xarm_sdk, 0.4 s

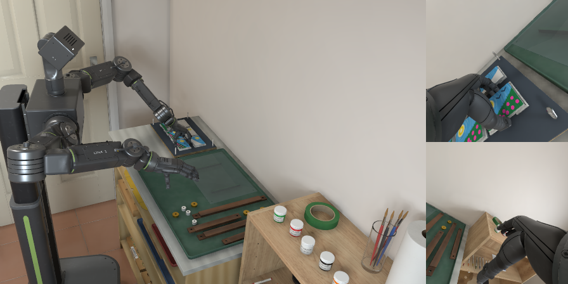R 462 -390 1157, 42 -4 -91, 90 -8 42, 81, tips 13 -10 103, 18 89 104, 3 90 105, -11 90 102, -24 88 86. L 561 302 866, 0 -1 -100, -96 -26 1, 51, tips 12 -8 104, 20 -72 105, 5 -72 105, -8 -35 48, -18 -34 44. Base. Camera 296 -1507 2000, 19 83 -52, 98 -19 6
right.set_servo_cartesian([462.1, -390.1, 1156.7, 155.3, 0.0, 85.1])
right.set_gripper_position(850)
right.move_thumb(12.5, -10.4, 103.3)
right.move_index(17.7, 89.1, 104.2)
right.move_middle(3.3, 89.7, 105.3)
right.move_ring(-10.5, 90.0, 102.2)
right.move_little(-23.7, 87.9, 85.7)
left.set_servo_cartesian([560.7, 302.1, 866.2, 179.7, -0.3, -74.7])
left.set_gripper_position(543)
left.move_thumb(12.4, -7.6, 104.4)
left.move_index(19.7, -71.7, 105.3)
left.move_middle(5.4, -71.7, 105.0)
left.move_ring(-8.3, -34.6, 47.5)
left.move_little(-18.2, -34.2, 43.6)
base.move(0.0, 0.0, 0.0)

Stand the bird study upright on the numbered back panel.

right.set_servo_cartesian([462.4, -389.9, 1156.7, 155.3, 0.0, 85.1])
right.move_thumb(12.5, -10.3, 103.3)
right.move_index(17.8, 89.0, 104.3)
right.move_middle(3.3, 89.6, 105.3)
right.move_ring(-10.6, 89.9, 102.2)
right.move_little(-23.7, 87.8, 85.8)
left.set_servo_cartesian([561.1, 302.4, 865.8, 179.6, -0.2, -74.6])
left.set_gripper_position(614)
left.move_thumb(12.4, -3.5, 104.5)
left.move_index(19.8, -75.6, 105.3)
left.move_middle(5.4, -75.2, 105.3)
left.move_ring(-8.3, -33.8, 47.5)
left.move_little(-17.9, -34.2, 43.6)
base.move(-0.1, -0.1, 0.0)
